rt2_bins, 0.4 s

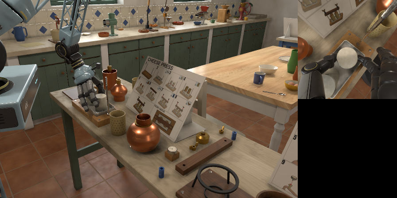R 402 380 98, 44 -25 -87, -50 -87 0, 54, tips 0 -40 176, 30 95 177, 0 37 178, -30 95 176. Camera 336 -713 580, 26 87 -42, 96 -28 0

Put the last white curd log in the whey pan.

0 128 128 127 128 128 128 157 128 116 130 128 128 128 128 145 132 128 128 128
